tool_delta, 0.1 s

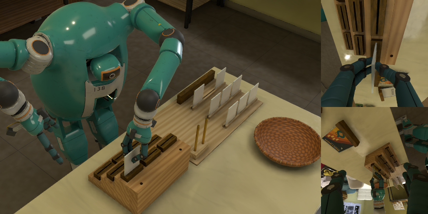R -272 931 930, 46 88 14, -31 1 95, 126, tips 0 -75 146, 12 74 147, -12 74 147. L -41 1067 1006, -19 97 -12, 76 6 -65, 0, tips 0 7 145, 12 -7 146, -12 -7 146. Base. Camera 2025, 3 64 77, 100 -5 0

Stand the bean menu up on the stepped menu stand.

R500499500t500500500i500500500m500500500 L499500496500500500500t500477487i500519491m500520490
